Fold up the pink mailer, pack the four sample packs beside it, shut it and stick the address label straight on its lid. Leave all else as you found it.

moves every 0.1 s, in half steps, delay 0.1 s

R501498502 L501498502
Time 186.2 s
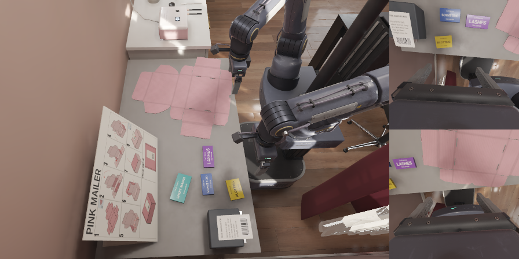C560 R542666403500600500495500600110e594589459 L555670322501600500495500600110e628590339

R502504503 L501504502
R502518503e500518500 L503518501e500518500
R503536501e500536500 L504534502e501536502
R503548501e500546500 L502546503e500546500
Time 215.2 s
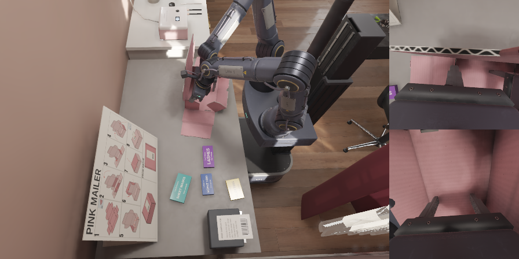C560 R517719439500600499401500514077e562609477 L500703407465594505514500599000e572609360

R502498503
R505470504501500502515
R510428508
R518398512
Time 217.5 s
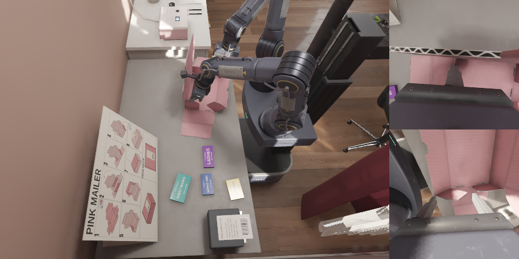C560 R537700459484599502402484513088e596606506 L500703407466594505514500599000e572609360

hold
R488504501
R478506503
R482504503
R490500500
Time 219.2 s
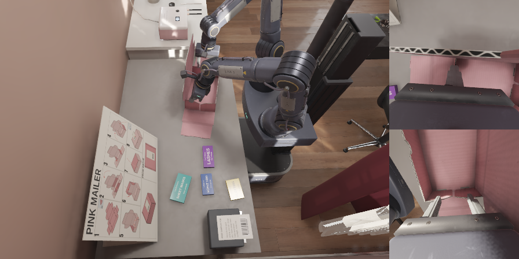C560 R518703461499600500401499514066e577606494 L500703407466594505514500599000e572609360

R500518500
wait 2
L498498501
L499478496
R500518500 L508468463497500492500
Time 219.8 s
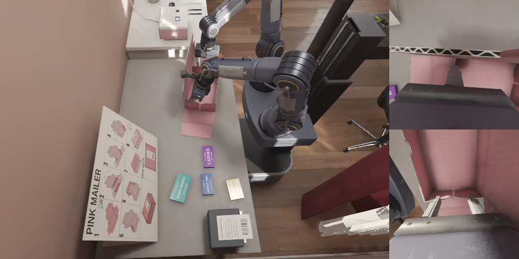C560 R518703461500600500401500514066e577606494 L500702406466594505514500599000e573609359

L520472423497500485500
L520488396498500477500
L516498389498500472500
L512504387496498469500
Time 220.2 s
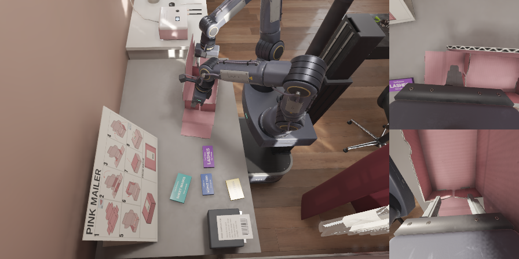C560 R518703461499600500401499514066e577606494 L503698390478597503514500599000e578609352

L511508393494498470500
L508530407496500476500
L505556426497500482500
L503584452498500490500
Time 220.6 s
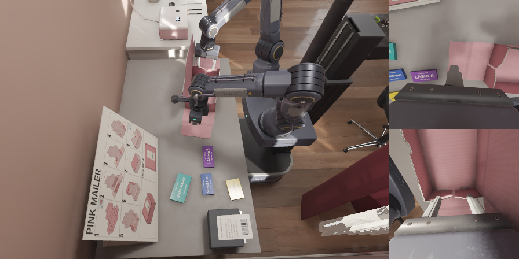C560 R518703461499600500401499514066e577606494 L505702369497600501514500599000e574612349

L499594474
L500574493
L500544500
L499518503
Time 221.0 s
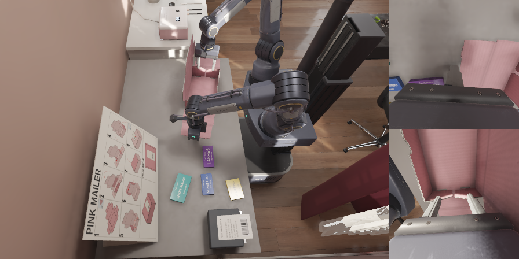C560 R518703461500600500401499514066e577606494 L505719364500600500514500599000e567615348

hold
hold
L501498502
hold
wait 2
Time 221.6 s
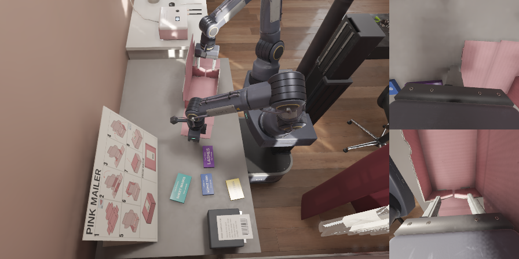C560 R518703461500600500401499514066e577606494 L505720364500600500514500599000e567616348

hold
L502500510
L504500519
hold
L502498506
L502490506
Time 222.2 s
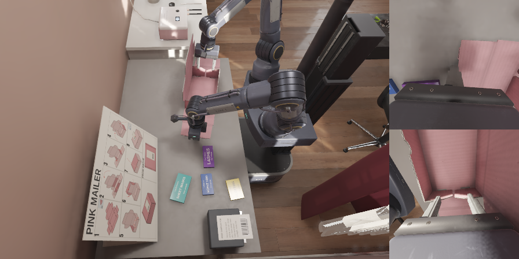C560 R518703461500600500401499514066e577606494 L505720366500600499513501599000e567615349

L501482509
L504476512
L503472515
L504468519
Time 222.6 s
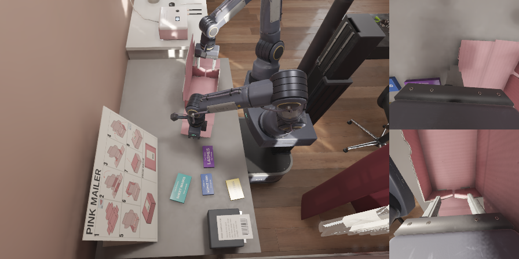C560 R518703461500600501401500514066e577606494 L505716367500600499513501599000e569614349

L504468524
L504470527
L503474529
L506476533
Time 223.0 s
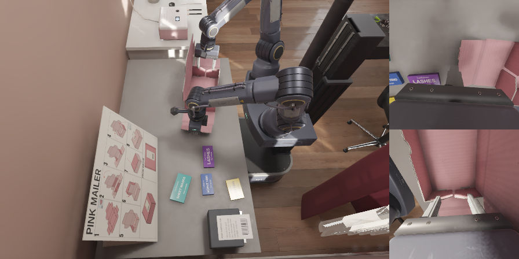C560 R518703461500600501401499514066e577606494 L506710369500600499513501599000e571613350

L505478535
L505484535
L503488529
L498500494
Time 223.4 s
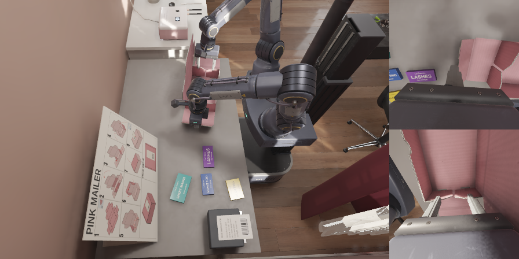C560 R518703461499600500401499514066e577606494 L507705375500600499513501599000e573611351

L495514457
L492534442
L494550456e481514479
L497556478
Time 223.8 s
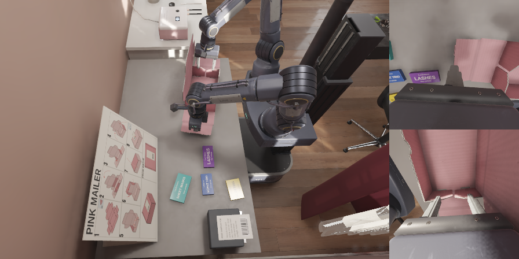C560 R518703461499600500401499514066e577606494 L505709367500600500514500599000e571613348

L500550493
L501530502
hold
hold
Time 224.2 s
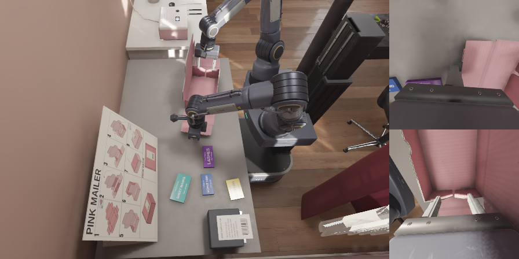C560 R518703461500600500401499514066e577605494 L505718365500600500514500599000e568615348

hold
hold
L501502509
L503502515
L504482519
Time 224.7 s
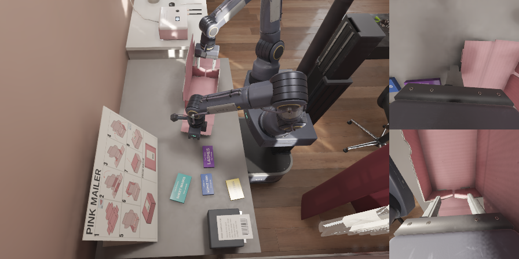C560 R518703461500600500401499514066e577605494 L506718367500600500513500599000e567615348

L503458522
L505448528
L503448529
L506452533
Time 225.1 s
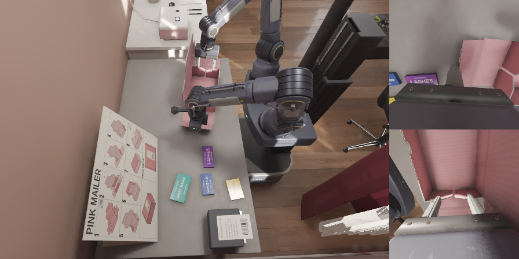C560 R518703461500600500401499514066e577605494 L506709372500600500514500599000e571613350

L505454535
L506458540
L504460541
L506464544
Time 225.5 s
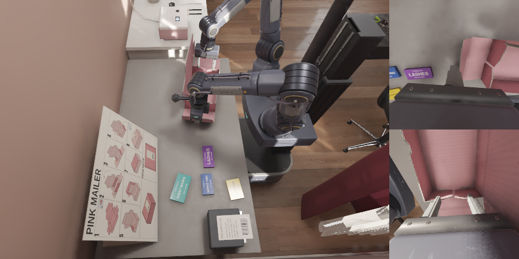C560 R518703461500600500401499514066e577605494 L507700379500600500514500599000e574611352

L507466549
L509470552
L508476550
L510478554
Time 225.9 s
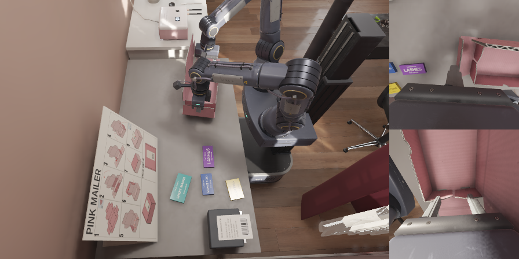C560 R518703461500600500401499514066e577605494 L509693389500600500514500599000e574610354

L511478551500500500540
L507486531500500500540
L502496510502500499540
L500500500502500499540
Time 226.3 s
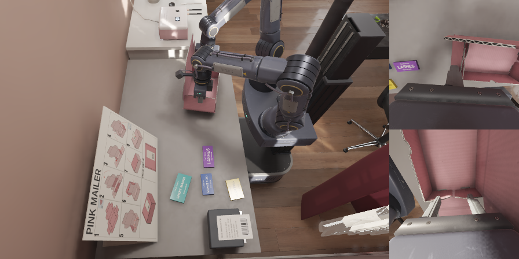C560 R518703461499600500401499514066e577605494 L510690396500600500514500599000e574609356

L500500500500500500540
L500500500500500500540
L500502500500500500540
L500502500500500500530
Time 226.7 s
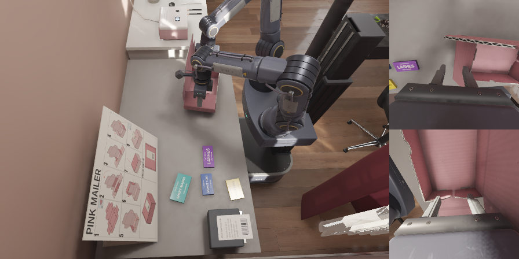C560 R518703461499600500401499514066e577605494 L510690396500600500514500599056e574609356

hold
hold
L501502504501500502500
L501506516511500505500
